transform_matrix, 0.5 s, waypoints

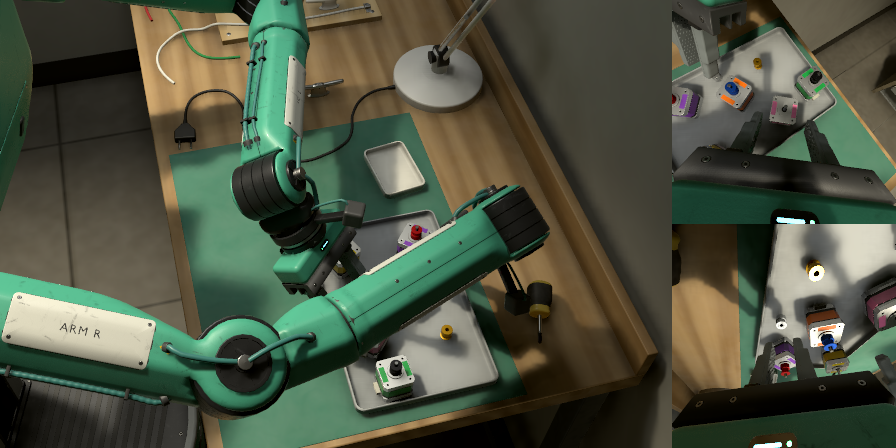R 705 12 62, -27 33 -90, -77 -64 0, 25. L 577 -71 84, 51 -26 -82, -45 -89 0, 57. Base. Camera 568 -699 1087, -1 60 -80, 100 4 1
right matrix: 0.579 -0.769 -0.273 0.705 -0.693 -0.640 0.331 0.012 -0.429 -0.003 -0.903 0.062; gripper: 0.025
left matrix: 0.729 -0.453 0.513 0.577 -0.370 -0.891 -0.261 -0.071 0.576 0.000 -0.817 0.084; gripper: 0.057
base: 0.000 0.000 0.000

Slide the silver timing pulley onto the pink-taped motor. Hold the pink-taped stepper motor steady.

right matrix: 0.578 -0.770 -0.268 0.704 -0.695 -0.637 0.333 0.012 -0.428 -0.006 -0.904 0.050
left matrix: 0.728 -0.462 0.507 0.580 -0.381 -0.887 -0.262 -0.074 0.571 -0.003 -0.821 0.071
